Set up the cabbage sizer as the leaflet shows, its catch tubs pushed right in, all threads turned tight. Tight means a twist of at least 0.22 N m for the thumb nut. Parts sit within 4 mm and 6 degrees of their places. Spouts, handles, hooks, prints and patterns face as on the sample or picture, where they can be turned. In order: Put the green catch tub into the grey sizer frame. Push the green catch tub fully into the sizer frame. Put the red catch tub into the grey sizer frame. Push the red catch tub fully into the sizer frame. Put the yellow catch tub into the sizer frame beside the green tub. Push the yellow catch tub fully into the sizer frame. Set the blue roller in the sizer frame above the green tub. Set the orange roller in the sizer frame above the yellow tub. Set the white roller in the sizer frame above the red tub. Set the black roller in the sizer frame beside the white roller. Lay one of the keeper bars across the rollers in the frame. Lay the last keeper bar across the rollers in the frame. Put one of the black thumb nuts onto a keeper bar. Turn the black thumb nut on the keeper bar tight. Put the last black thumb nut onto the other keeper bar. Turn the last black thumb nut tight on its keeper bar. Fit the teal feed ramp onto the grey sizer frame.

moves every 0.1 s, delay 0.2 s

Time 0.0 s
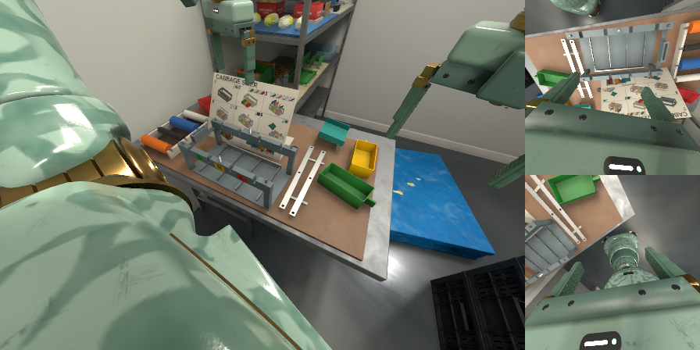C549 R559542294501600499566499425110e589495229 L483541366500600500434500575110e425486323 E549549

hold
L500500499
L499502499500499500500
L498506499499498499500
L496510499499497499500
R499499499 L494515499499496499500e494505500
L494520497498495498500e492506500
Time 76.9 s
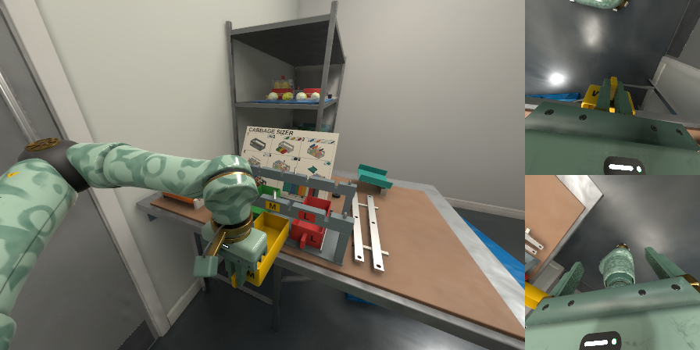C525 R607545260501600499557499418110e625514194 L490587311502600501412501548009e417528319 E525525

L507502514499497501500
L508500515500498500500
L508500516500498500500
L509501519500499500500
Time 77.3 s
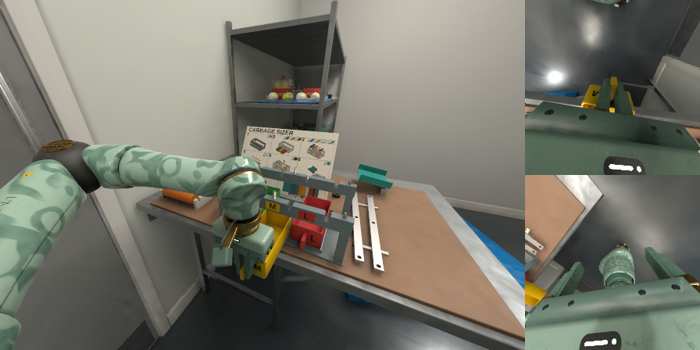C525 R607545260501600499557499418110e624514194 L493588316500600499411501545009e420529320 E525525

L510501522500501500500
L512501524
L513501525
L511501521
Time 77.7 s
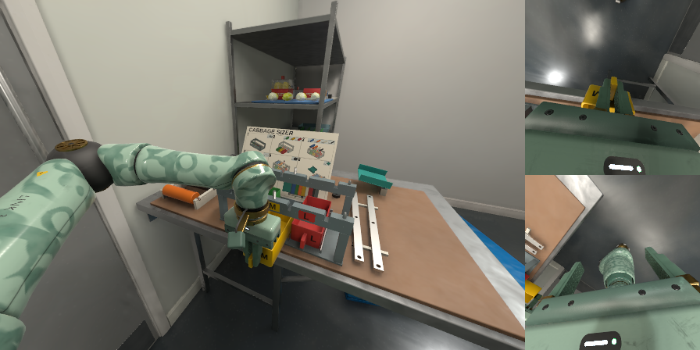C525 R607545260501600499557499418110e625515194 L497588325500600499411501546009e425529322 E525525

L508500515
L504500508
hold
hold
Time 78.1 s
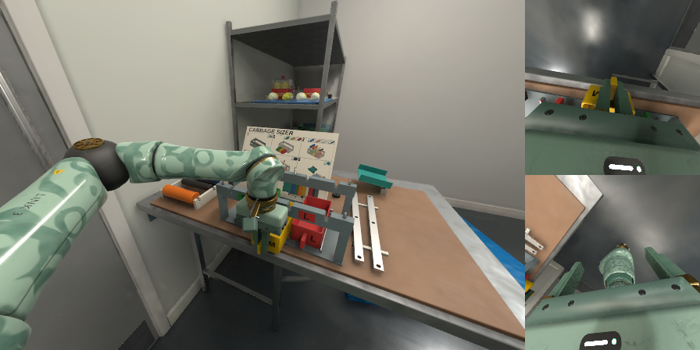C525 R607545260501600499557499418110e625514194 L501588333500600499411500546009e429529322 E525525

hold
L500500500499500500513
hold
hold
hold
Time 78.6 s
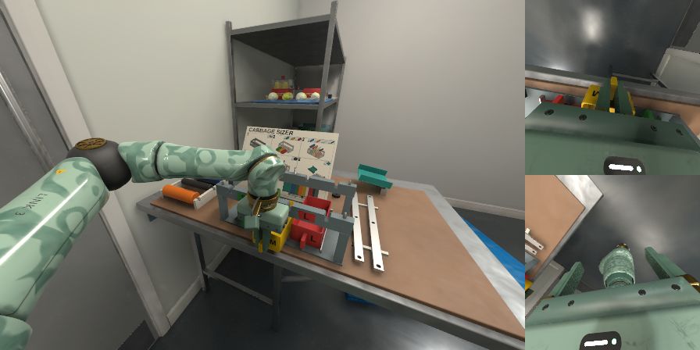C525 R607545260501600499557499418110e625514194 L501588333500600499411501546022e429529323 E525525

L500499499504500498500
L500499500512500494500
L500499501519500490500
L500499501524500488500
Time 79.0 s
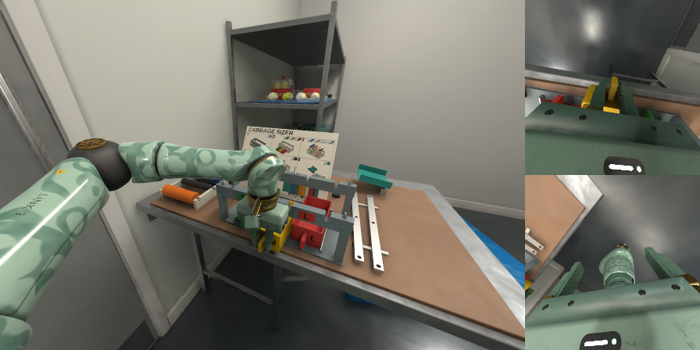C525 R607545260500600499557499418110e624514194 L501589333502600503411500546022e427529322 E525525

L501498501526500487500
L501498501527500486500
L501498501523500487500
L501498500517500491500
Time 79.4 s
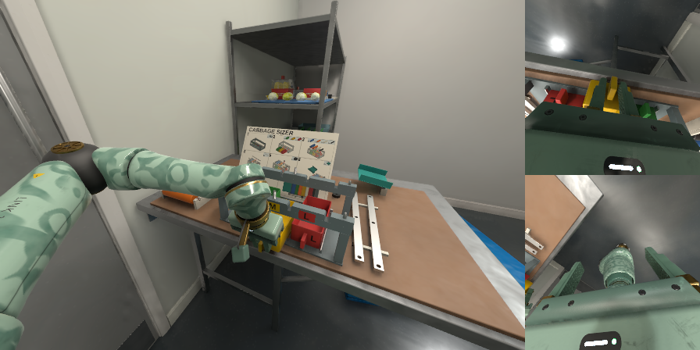C525 R607545260500600499557499418110e624514194 L502588334522588543411500546022e418530320 E525525

L501498500510500495478
L500499500505500497500
hold
L500499500500500500500
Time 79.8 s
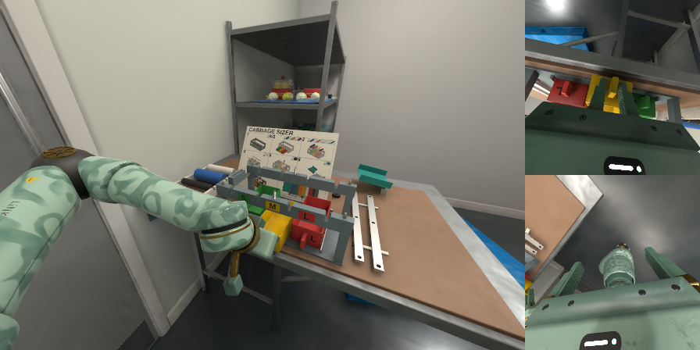C525 R607545260500600499557499418110e624514194 L502588334530577556411500546010e416532319 E525525

L502498504
L505499511
L508500516499500500500
L509500518499500501500
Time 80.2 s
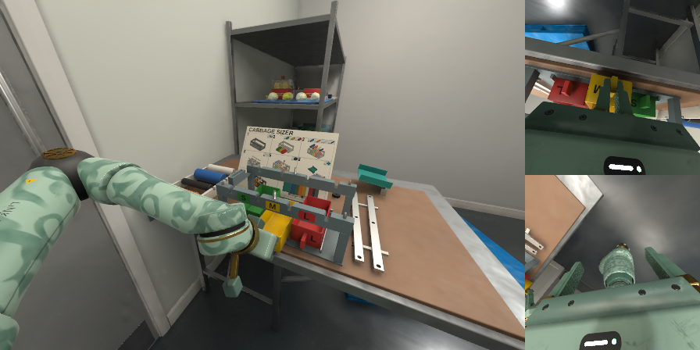C525 R607545260501600499557499418110e625514194 L503588335530577556411501546009e417532320 E525525

L508500516
L507501514
L506501512
L506501511498500501500
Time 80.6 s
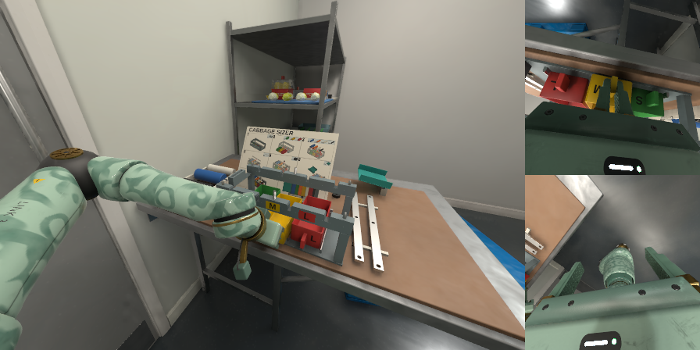C525 R607545260501600499557499418110e625515194 L506587342530578556411500547009e419533321 E525525

L506501510
L505502508
L503503505
hold
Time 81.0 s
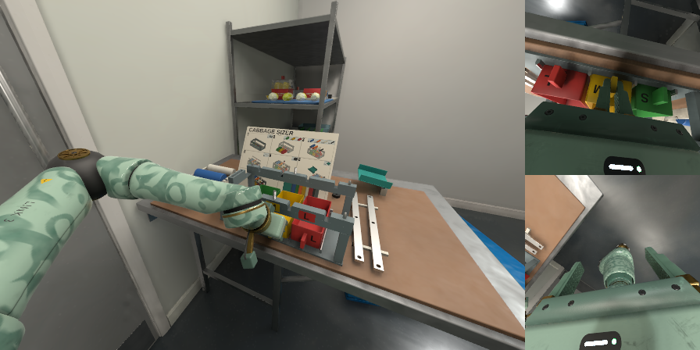C525 R607545260501600499557499418110e625515194 L509587347530578556411500546009e421533321 E525525

hold
hold
L501502502499500501517
L501501501
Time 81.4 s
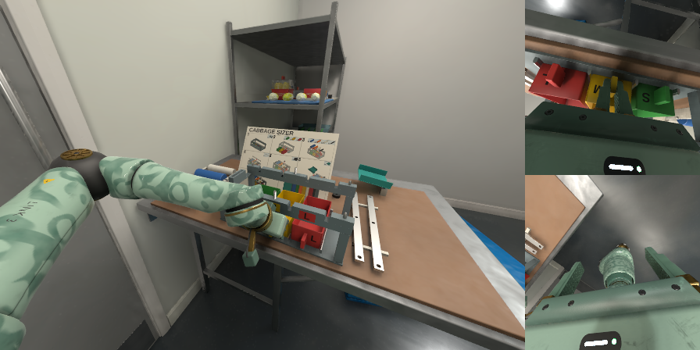C525 R607545260501600499557499418110e625515194 L509587347530578556411500547009e421533322 E525525

L500500499
L498497497499500500500
L495496492
L492494484
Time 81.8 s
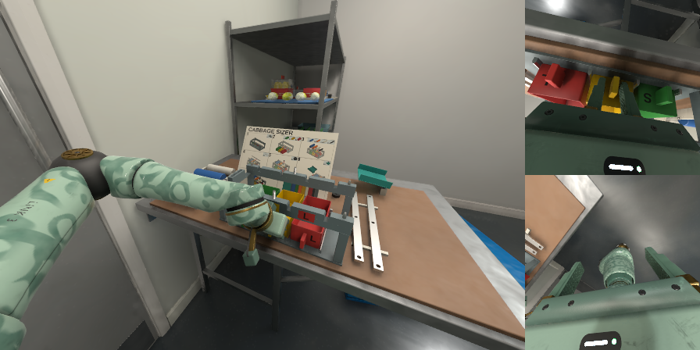C525 R607545260500600499557499418110e624514194 L509587347529579555411500547026e421533321 E525525

L487487475
L483479468
L483471468
L486467473
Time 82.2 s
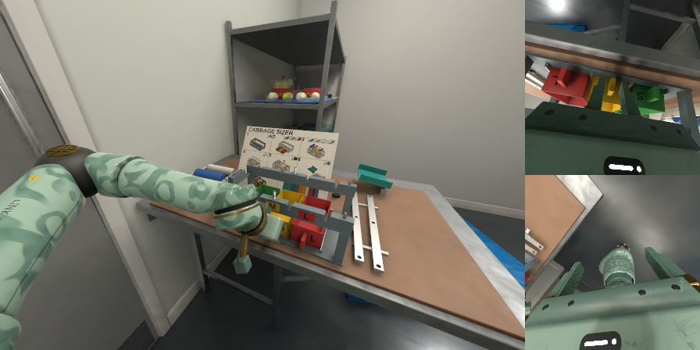C525 R607545260500600499557499418110e625514194 L503581336529579555412501547026e416529319 E525525

L490471481
L494479488
L497489495
hold
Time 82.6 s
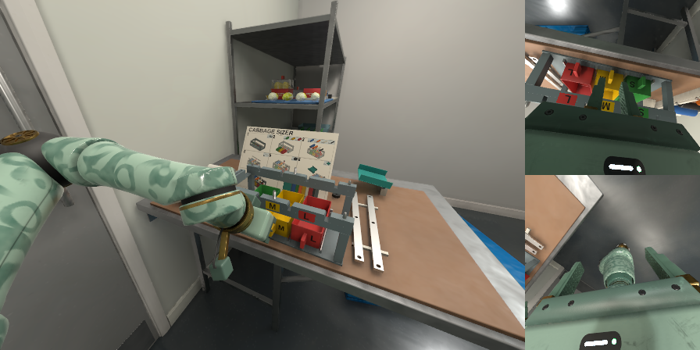C525 R607545260500600499557499418110e625514194 L499571329529579555411501547026e413523316 E525525

hold
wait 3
R500497499 L499497499
R499490498e499493499 L499490498501500500500e499492497
R498481497501500500500e497483497 L499481498e499484494
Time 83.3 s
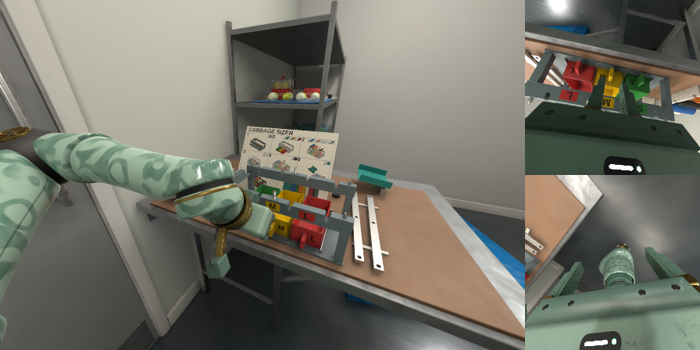C525 R607544260500600499557499418110e624514194 L499570328529579554411501547026e412522315 E525525

R498474497e495475496 L499474498e498478493
R499472498e494472498 L499471498e498477492
R501473500e494472499 L500473499e498478493
R501476501e494474499 L500476500e499479493
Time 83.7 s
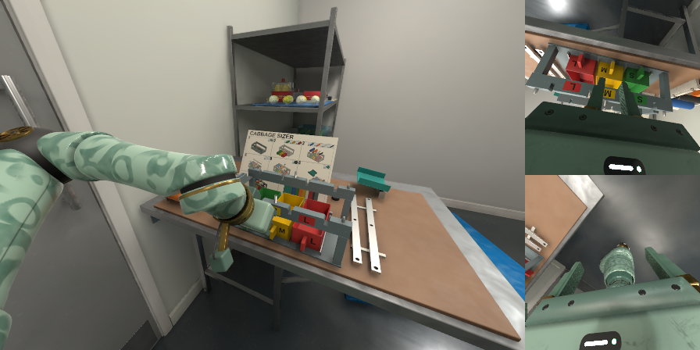C525 R609543264500600500558500418110e625514197 L501568332529578555411500547026e414523317 E525525

R500481500e495477499 L500481500e499482494
R500484501e496480499 L500484501e499483495
R501489502e498483500 L501489501e500486496
R501496501499500500500 L501496501499500500500
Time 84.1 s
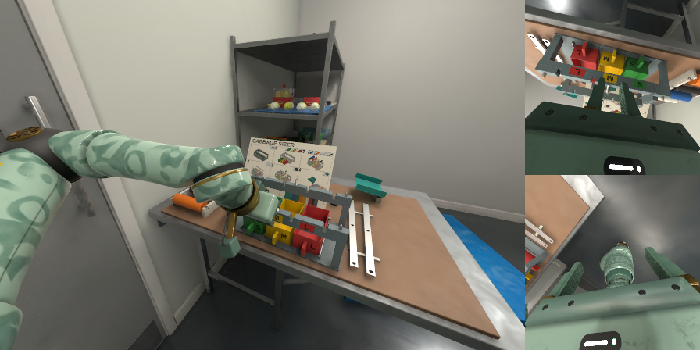C525 R611543268500600500558500418110e624511200 L502568336529578555411500546026e415522318 E525525

hold
hold
hold
hold
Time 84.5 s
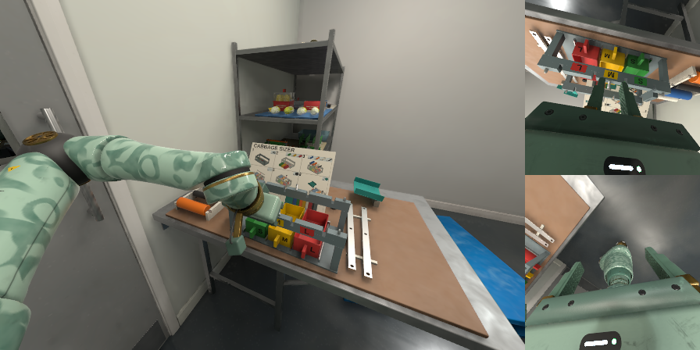C525 R612545270500600499558499418110e625513202 L504570338529579554411500546026e416525319 E525525

L499493499
L500487499
L500484500
L499486499
